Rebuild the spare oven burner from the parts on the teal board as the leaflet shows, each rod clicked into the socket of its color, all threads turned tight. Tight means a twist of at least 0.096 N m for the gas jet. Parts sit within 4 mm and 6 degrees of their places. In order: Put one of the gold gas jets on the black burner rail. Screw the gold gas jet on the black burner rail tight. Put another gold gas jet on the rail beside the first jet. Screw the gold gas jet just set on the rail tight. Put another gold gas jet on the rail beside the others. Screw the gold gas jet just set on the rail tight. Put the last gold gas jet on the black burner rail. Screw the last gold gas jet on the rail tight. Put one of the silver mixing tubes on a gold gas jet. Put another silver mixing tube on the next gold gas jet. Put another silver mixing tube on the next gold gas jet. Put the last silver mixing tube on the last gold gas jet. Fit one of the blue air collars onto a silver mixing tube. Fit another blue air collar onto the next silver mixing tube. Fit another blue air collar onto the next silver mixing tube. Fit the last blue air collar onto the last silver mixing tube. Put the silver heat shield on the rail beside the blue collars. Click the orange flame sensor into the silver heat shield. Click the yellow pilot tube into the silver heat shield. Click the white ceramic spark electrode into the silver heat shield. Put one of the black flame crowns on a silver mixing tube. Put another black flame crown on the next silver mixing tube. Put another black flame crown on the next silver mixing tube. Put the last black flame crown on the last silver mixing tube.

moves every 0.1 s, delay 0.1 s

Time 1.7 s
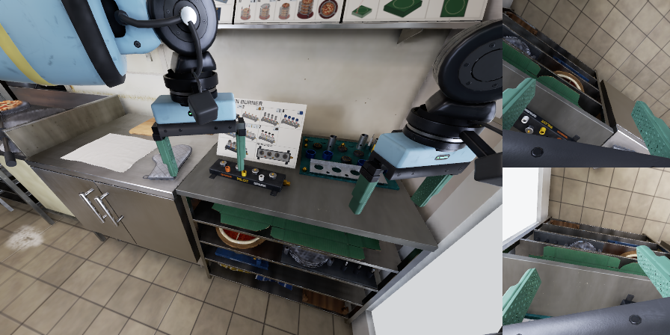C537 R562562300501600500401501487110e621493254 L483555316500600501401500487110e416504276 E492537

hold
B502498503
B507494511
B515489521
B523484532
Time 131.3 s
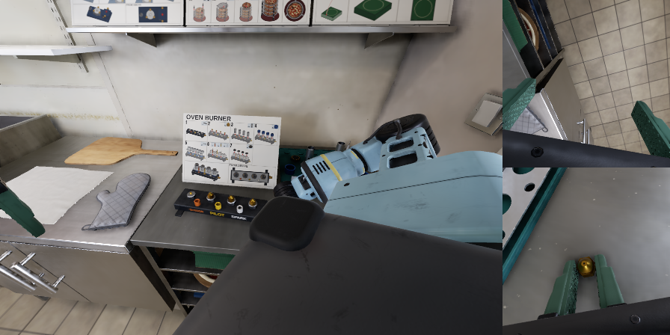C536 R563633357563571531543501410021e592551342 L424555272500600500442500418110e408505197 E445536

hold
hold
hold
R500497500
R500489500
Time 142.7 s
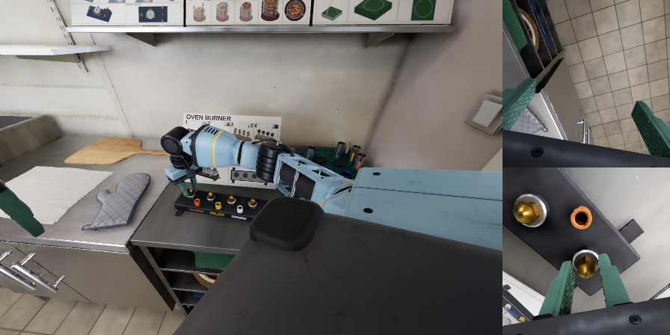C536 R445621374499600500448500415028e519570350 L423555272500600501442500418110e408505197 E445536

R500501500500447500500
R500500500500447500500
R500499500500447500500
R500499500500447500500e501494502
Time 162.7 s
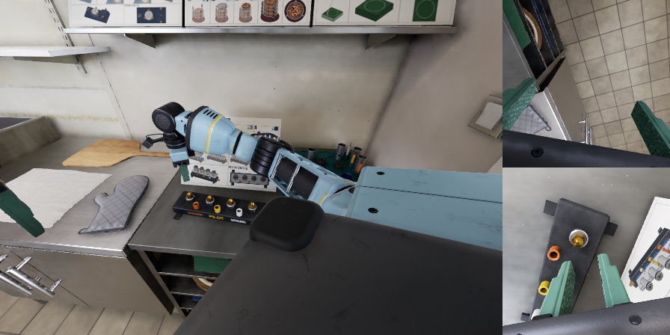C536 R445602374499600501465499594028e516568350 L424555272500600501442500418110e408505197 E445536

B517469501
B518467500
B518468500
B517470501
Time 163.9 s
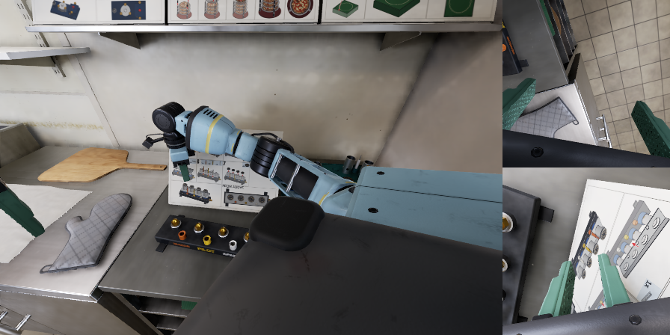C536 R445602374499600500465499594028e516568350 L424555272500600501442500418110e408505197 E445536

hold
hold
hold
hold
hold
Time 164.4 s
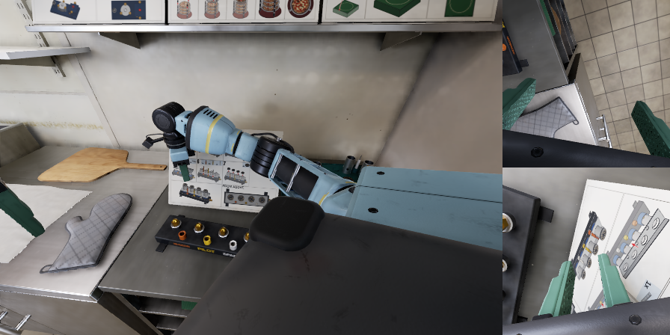C536 R445602374499600500465499594028e516568350 L424555272500600501442500418110e408505197 E445536

R506491498
R514482496500500500504
R527480492500499500500e530490511
R541484487500498500505e547485515
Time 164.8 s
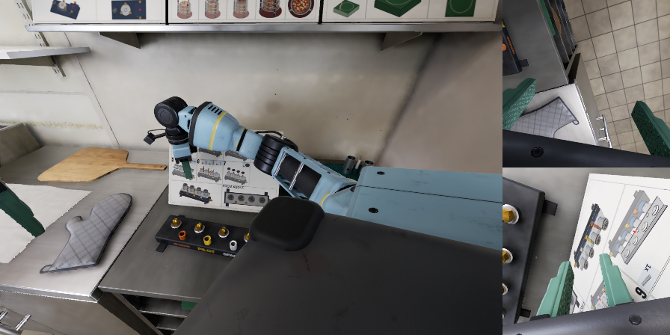C536 R452596372499600501465499594032e523565352 L424555272500600501442500418110e408505197 E445536

R553489484500498500500e560483514
R559495482499498500504e565487508
R562499482499497500500e565492502
R562500483499497500503e565492496
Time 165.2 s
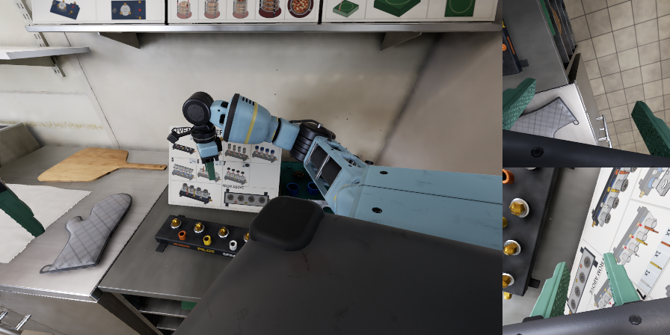C536 R476593364499600502461498592040e551560356 L424555272500600501442500418110e408505197 E445536

R563502485499497499500e565488491
R564501488499497499504
R565502491499497499500
R564501495499496500503
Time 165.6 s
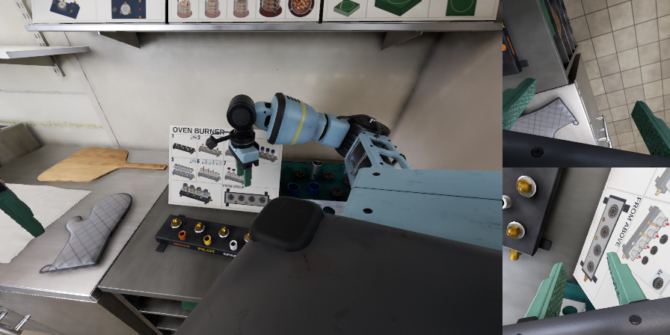C536 R504594359500600502457498590047e580553349 L424554272500600501442500418110e408504197 E445536

R564502500499496500500
R564502505499497500500
R562501513499497500500
R560502521500496500500
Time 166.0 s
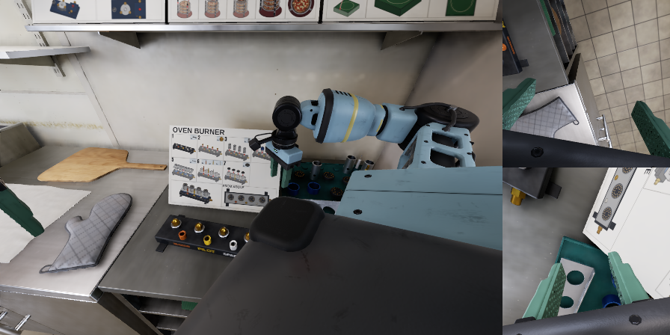C536 R532595361499600500452499588050e603540332 L424554272500600501442500418110e408505197 E445536

R556502529500496499500e525488471
R552503536500497499503
R547505543500497500500
R542507547500497500500
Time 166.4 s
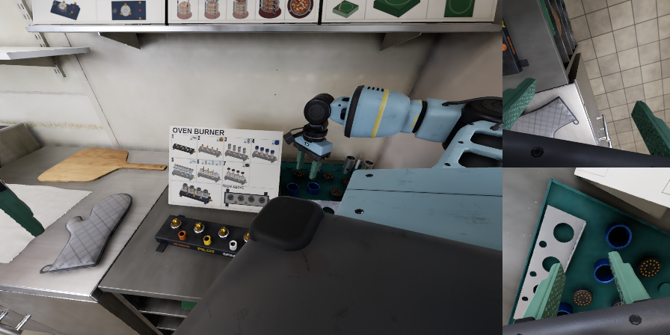C536 R554597376499600500447500585053e610536323 L424555272500600501442500418110e408505197 E445536

R536508550500497499500
R532511553500497499500
R525515550e483516522
R519518544501498499500
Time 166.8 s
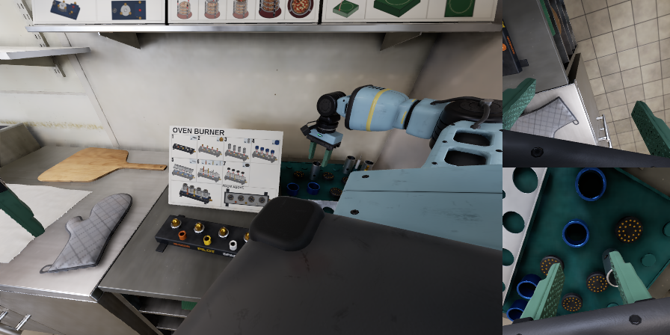C536 R569602398499600499444500583053e605540330 L424555272500600501442500418110e408505197 E445536

R513519535
R509520525
R504518515
R501515507
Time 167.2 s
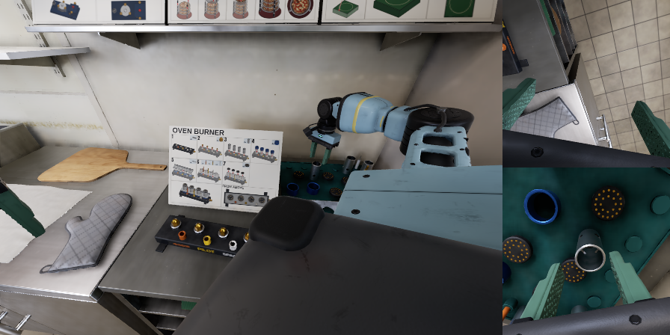C536 R573610409499600499443500582053e598545337 L423555272500600500442500418110e408505197 E445536

R499508503
hold
hold
hold
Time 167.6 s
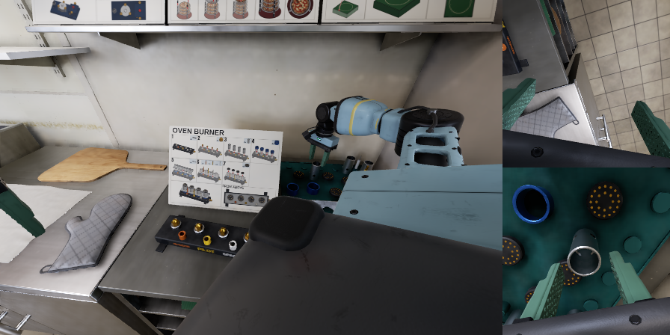C536 R573612410500600500443500582053e598546338 L423555272500600500442500418110e408505197 E445536

R500502499
R500505498
R500510498
R500513499
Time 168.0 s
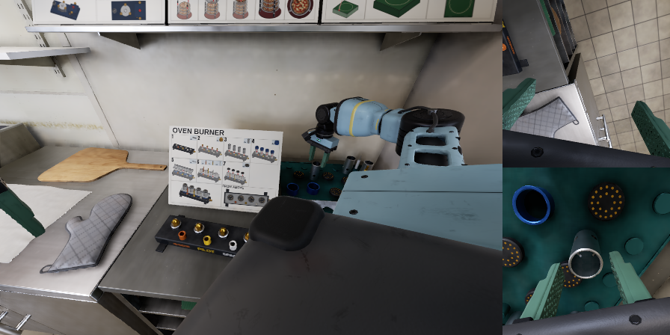C536 R573614410500600500443500582053e598546338 L423555272500600500442500418110e408505197 E445536

R500513500
R500511501
R500508500
R500504500
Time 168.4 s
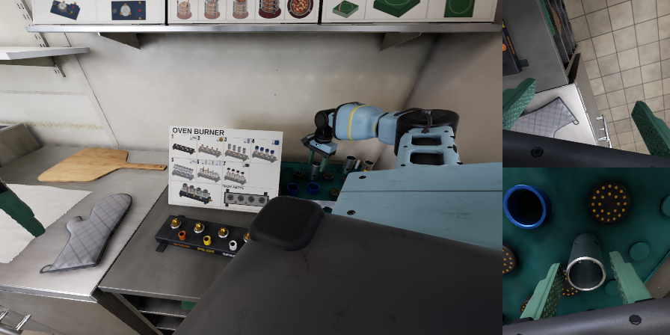C536 R573619410500600500443500582053e597546338 L423555272500600500442500418110e408505197 E445536

hold
hold
R500501500500500500460
R500501500500500500460
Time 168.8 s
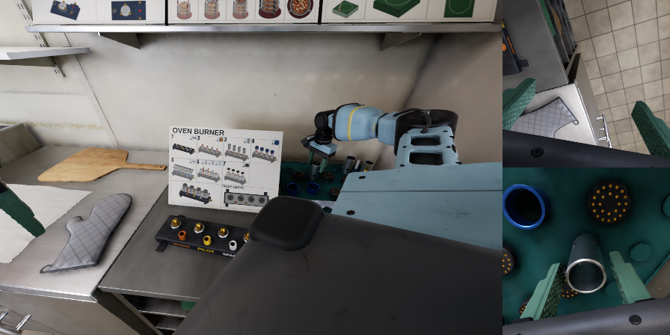C536 R573620410500600500443500582043e597546339 L423555272500600500442500418110e408505197 E445536

R500500500500500500460
R500500500500500500490
R500500500500500500490
R500500500500500500490
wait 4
R499489498
R497478495
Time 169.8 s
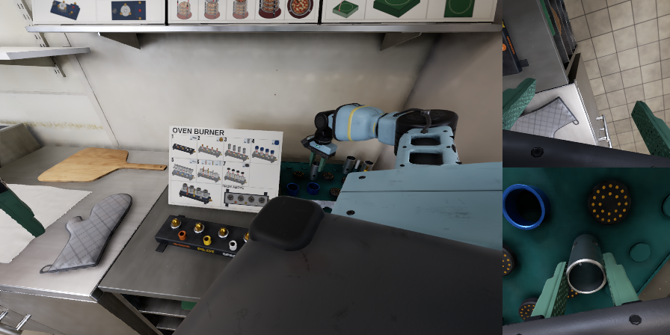C536 R573618409500600500443500582038e597546338 L423555272500600500442500418110e408505197 E445536

R493470486500497500500
R487468474500494500500
R479471462500492500500
R473477454499491501500e519490479
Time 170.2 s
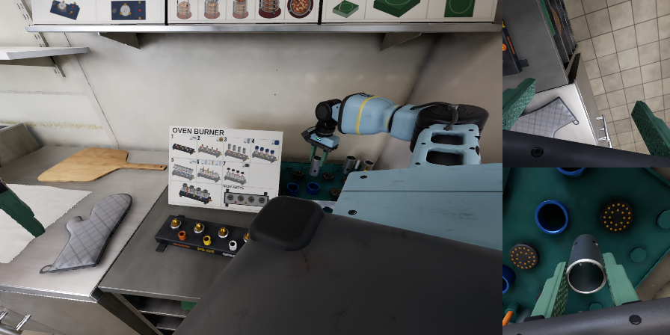C536 R567605399500600501437499578038e604540331 L423555272500600500442500418110e408505197 E445536

R469483450499489501500
R468488450499487500500
R465491450499487500500
R463493451499487501500
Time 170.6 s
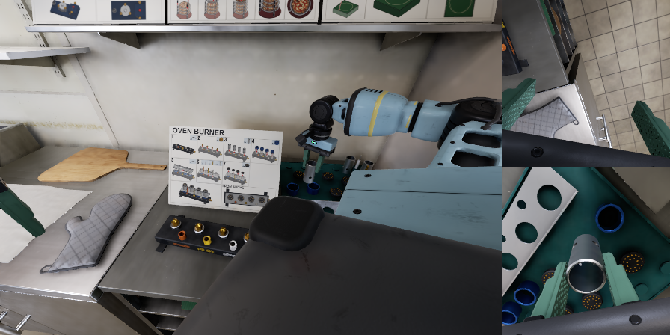C536 R554599377500600501424500565038e609537324 L423555272500600500442500418110e408505197 E445536

R461495452499486501500e499502501
R460495453499486500500e496507507
R458495454500486500500e490509514
R455495455500486501500
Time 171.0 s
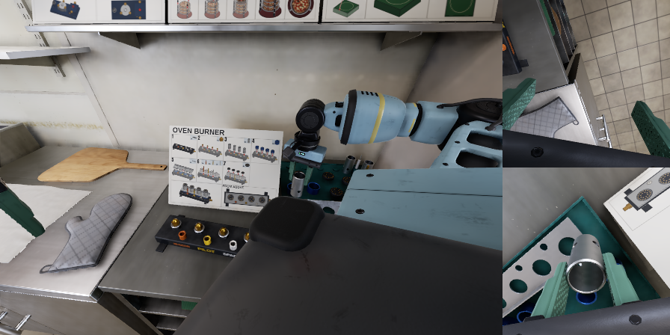C536 R537597356500600501412500548038e608538327 L424555272500600500442500418110e408505197 E445536

R454495457499486501500
R453496459499487500500
R453499461499488500500
R454502463499490500500
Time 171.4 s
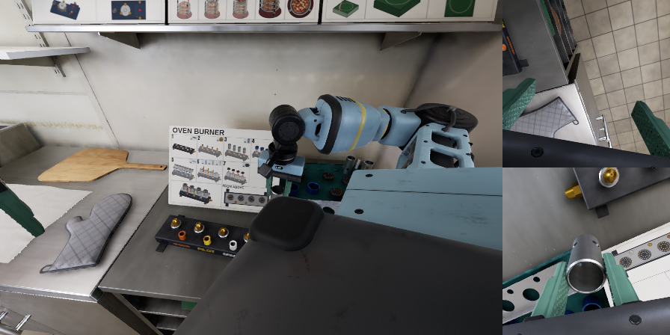C536 R517596339500600501405500530038e594546341 L424555272500600500442500418110e408505197 E445536

R459507469499492500500
R466513476500493501500
R478519484
R489523491
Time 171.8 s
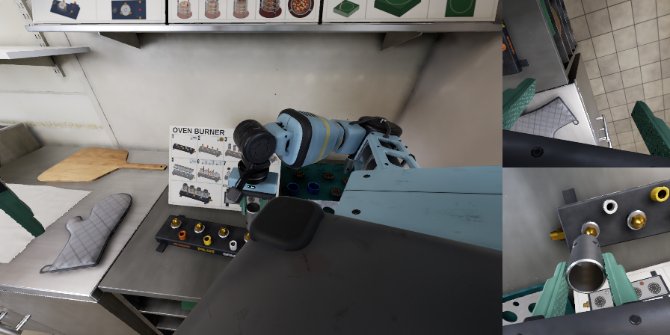C536 R502601328499600501402499521038e576556351 L424555272500600500442500418110e408505197 E445536

R497520497
R500515499
R500507500
R500502500
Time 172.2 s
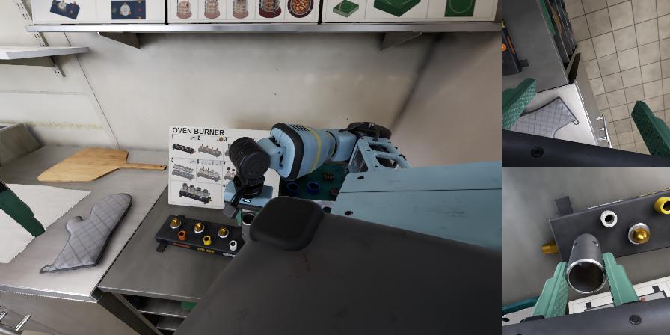C536 R501608327499600501402499521038e575558351 L424555272500600500442500418110e408505197 E445536

hold
hold
R500500501
R500501502
R500503501
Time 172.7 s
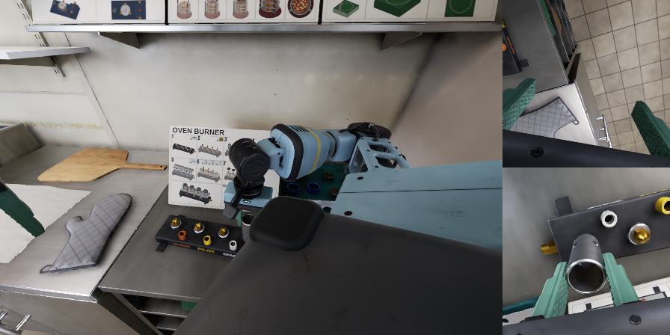C536 R501608328499600501402499521038e575558351 L424555272500600500442500418110e408505197 E445536

R500504500
R500505500
R500505500
R500505500
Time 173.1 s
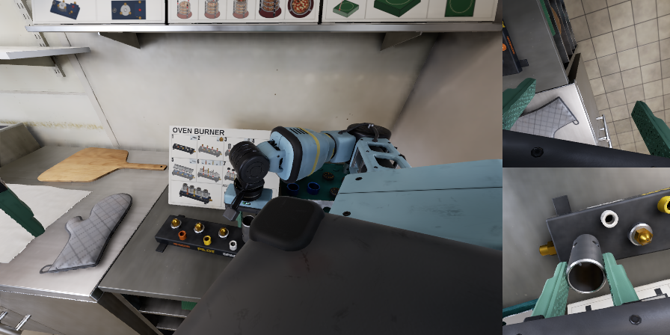C536 R501611328499600501402499521038e575559351 L424555272500600500442500418110e408505197 E445536

R500505500
R500505500
R500504500
hold
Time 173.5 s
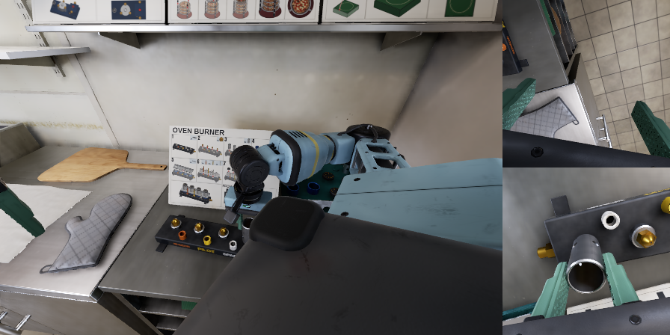C536 R501613328499600501402499521038e575560351 L424555272500600501442500418110e408505197 E445536

hold
hold
R500500500
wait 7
R500500500500500500511
hold
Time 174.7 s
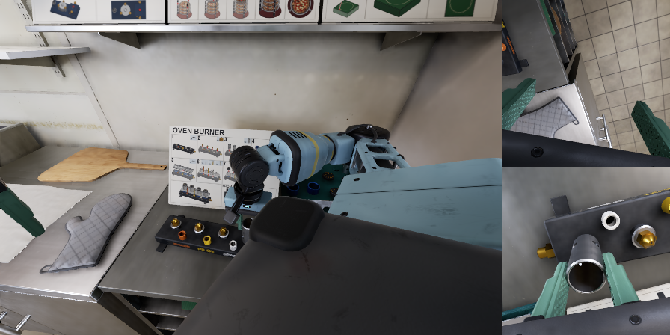C536 R501613328499600501402499521038e575560351 L424555272500600500442500418110e408505197 E445536

hold
hold
R500498500
R500490500
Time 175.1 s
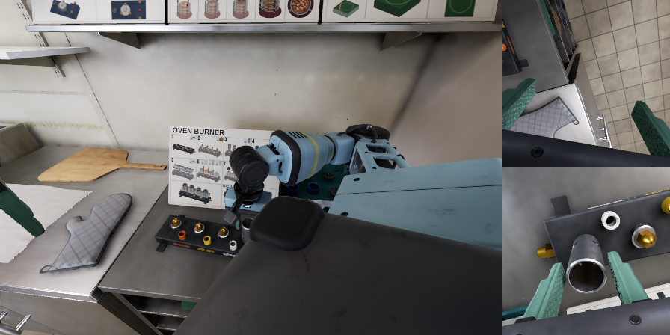C536 R501612328499600501402499521049e575559351 L424555272500600500442500418110e408505197 E445536

R500480500
R501470501
R506465503
R518468509
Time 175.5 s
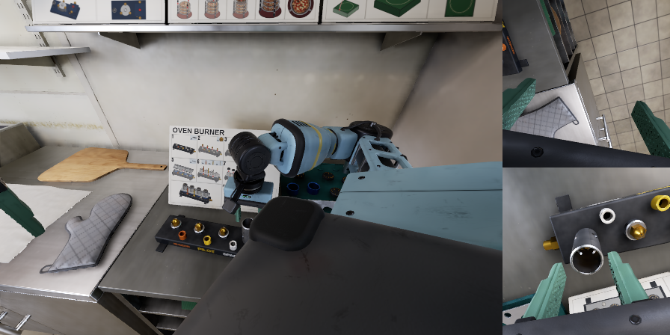C536 R502601328499600501402499521049e576556351 L424555272500600500442500418110e408505197 E445536

R531475516
R542483522
R550490526
R553496528500501499500e554469454
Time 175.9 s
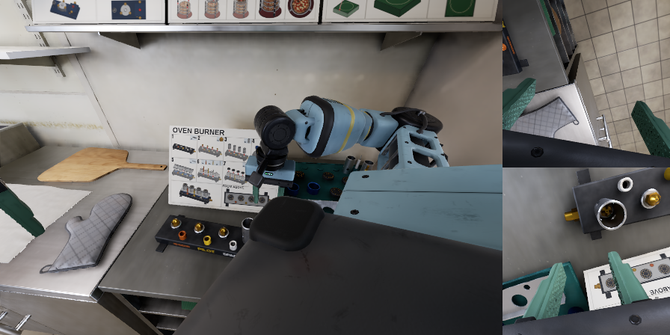C536 R520593337499600501402499521049e597543338 L424555272500600500442500418110e408505197 E445536

R554499528e545475452
R553502528500501500500e537479453
R553503528500501500503e529483457
R554503528500501500500e521488463
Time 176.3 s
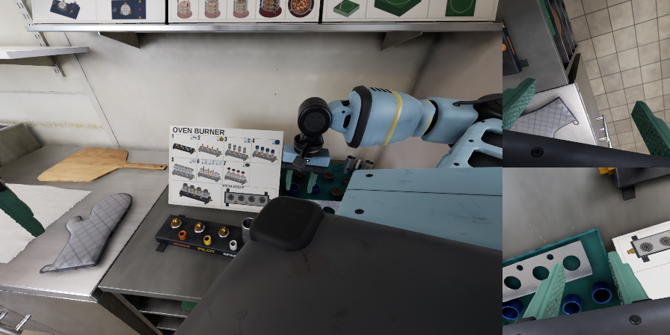C536 R543593349499600500403499522052e614534318 L424554272500600501442500418110e408505197 E445536

R554503528e517493468
R554502529501501499500e513496474
R554503529e509498480
R553503528500501499500e506500486
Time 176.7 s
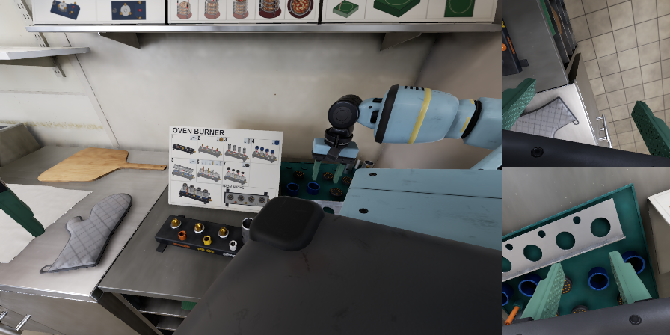C536 R567595362499600500403499524052e619532306 L424555272500600501442500418110e408505197 E445536

R554503528e504501491
R554503528e503502495
R553503528501501500500e501504500
R553504528e499505505
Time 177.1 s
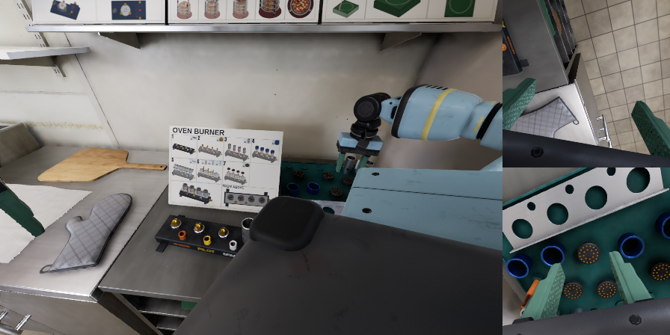C536 R590596374499600500403499525052e621533303 L424555272500600501442500418110e408505197 E445536

R553505528500501499500e497507511
R552507528
R550510528
R543514525
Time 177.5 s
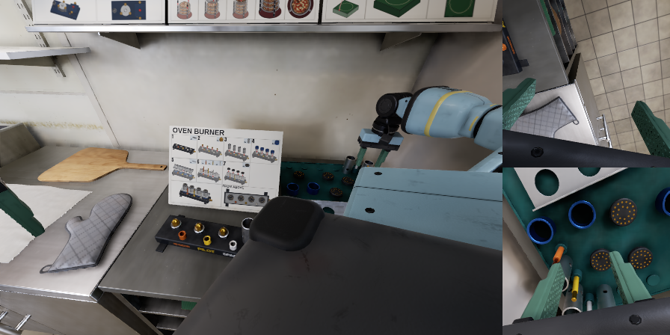C536 R614599386499600499403499526052e619536310 L424555272500600501442500418110e408505197 E445536

R536517521501501499500
R526520515
R517521511
R508518507
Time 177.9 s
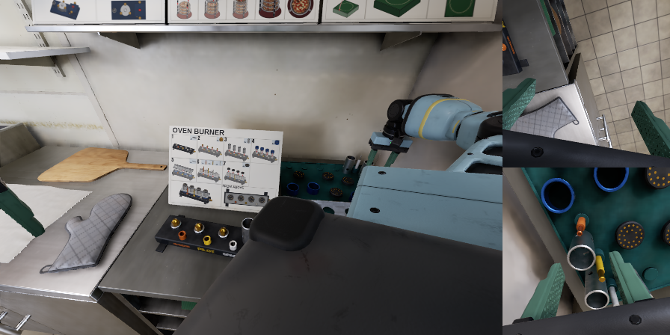C536 R626608392499600500404499527052e616542317 L424555272500600501442500418110e408505197 E445536

R503514503
R501508501
hold
hold
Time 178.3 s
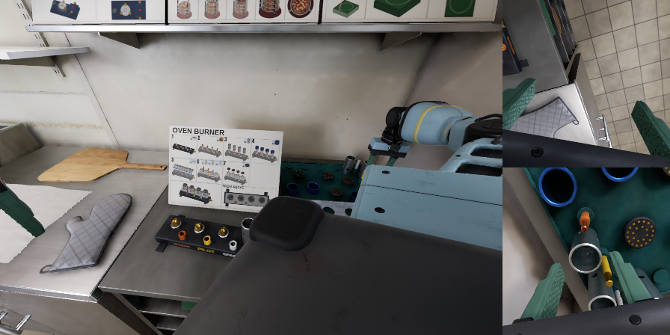C536 R627612393499600500404499527052e615543318 L424555272500600501442500418110e408505197 E445536

R499503499
R499507498
R499511499
R500514499
R500514500
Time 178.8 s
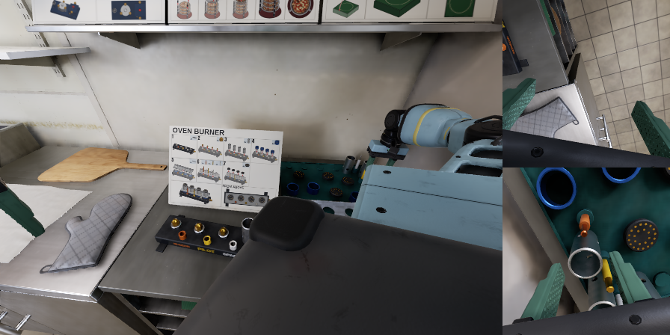C536 R627615393499600500404499527052e615544318 L424555272500600501442500418110e408505197 E445536

R500511500
R500507500
R500504500
hold
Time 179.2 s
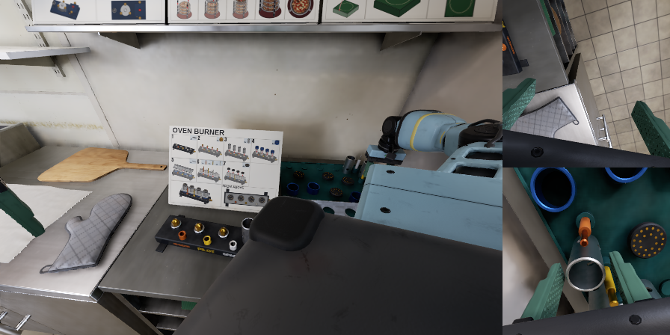C536 R627619392499600500404499527052e615546319 L424555272500600500442500418110e408505197 E445536

hold
R500500500500500500460
R500500500500500500460
R500500500500500500460
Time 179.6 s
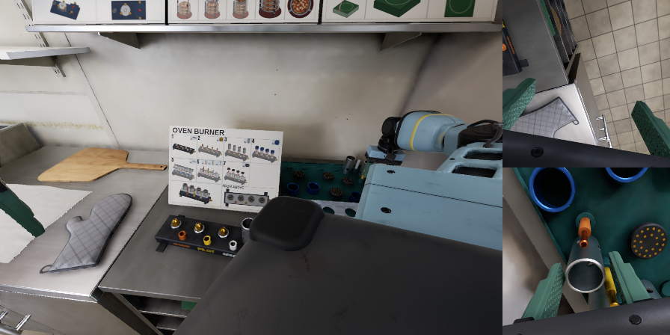C536 R627620392499600500404499527038e615546319 L424555272500600500442500418110e408505197 E445536

R500500500500500500462
hold
hold
R500489500
R499476500
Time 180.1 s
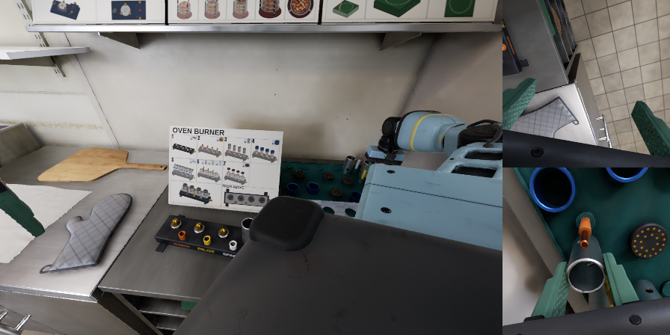C536 R627618392499600500404499527038e615545318 L424555272500600500442500418110e408505197 E445536

R498463500
R497452499
R492445496
R485442494
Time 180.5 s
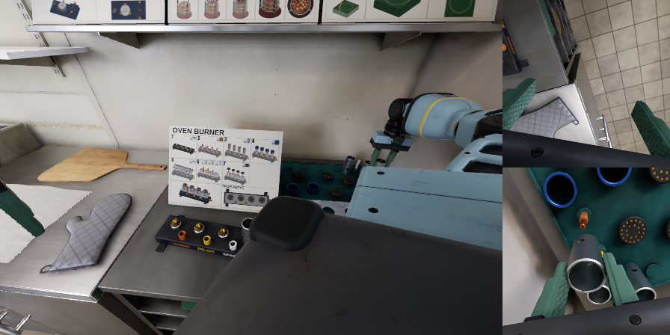C536 R625598392500600500404499527038e616538315 L424555272500600500442500418110e408505197 E445536

R475446490500499500500
R466453486e504485487
R457464482
R449476479
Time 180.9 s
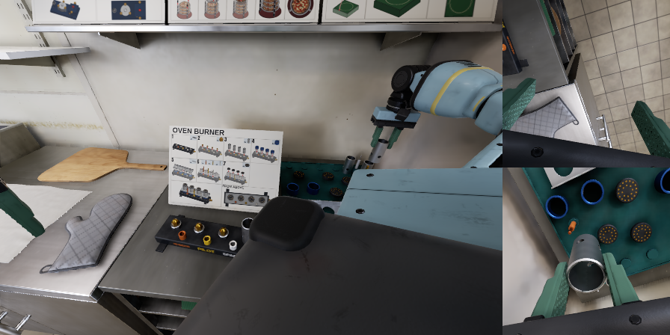C536 R611578386501600501403500526038e618530309 L424555272500600500442500418110e408505197 E445536

R444488477499499501500
R442498475
R441504475
R442507476500499501500
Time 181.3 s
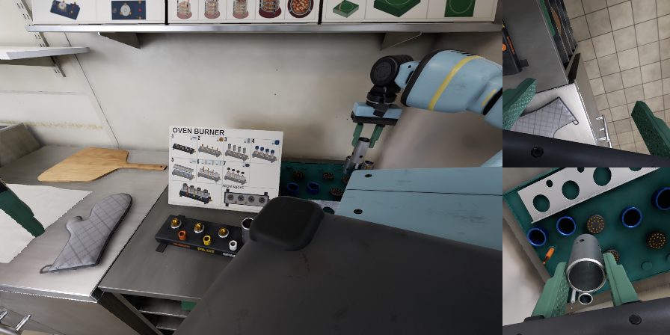C536 R587575375501600500403501525038e618527306 L424555272500600500442500418110e408505197 E445536

R441509476
R440509475
R441509475499499501500e492505518
R441509475e489508524
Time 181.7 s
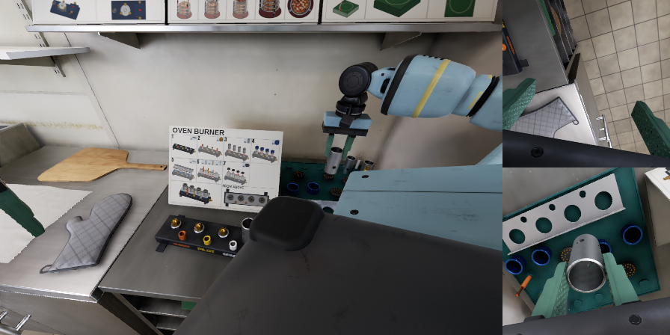C536 R562579365501600500403501524038e616527311 L424555272500600500442500418110e408505197 E445536

R440509476e485508530
R441508476e481510535
R441509475500499501500e475517540
R441509475
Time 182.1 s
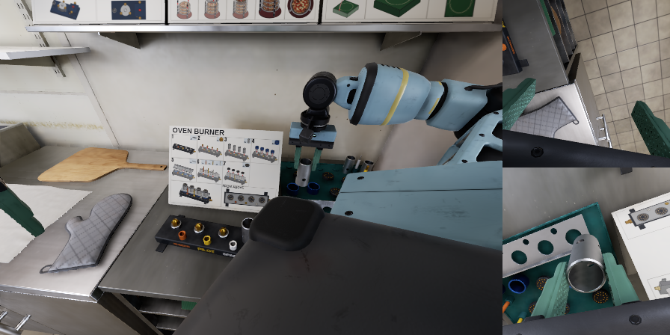C536 R536582354501600501403500523038e607532326 L424555272500600500442500418110e408505197 E445536

R442508476499499501500
R442508476
R442509475
R442509475500499500500
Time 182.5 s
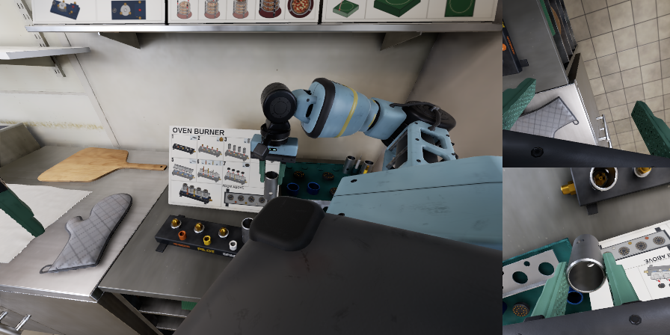C536 R511586344500600500402500522038e586550346 L424555272500600500442500418110e408505197 E445536

R443512476e429543527
R445516477e437523517
R455522480500499501500e453512509
R466528484e467514503
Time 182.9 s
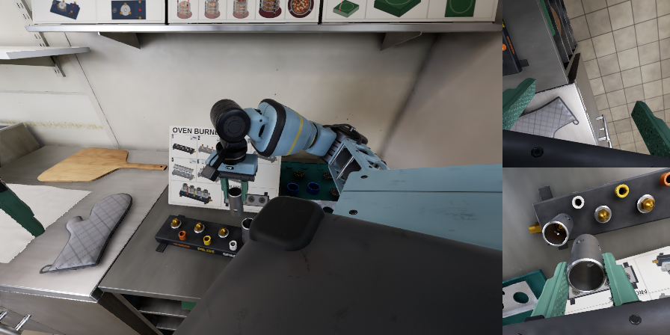C536 R488593334500600501402500521038e558563355 L424555272500600500442500418110e408505197 E445536

R479532490e482515500
R489530496
R497524499
R500515500
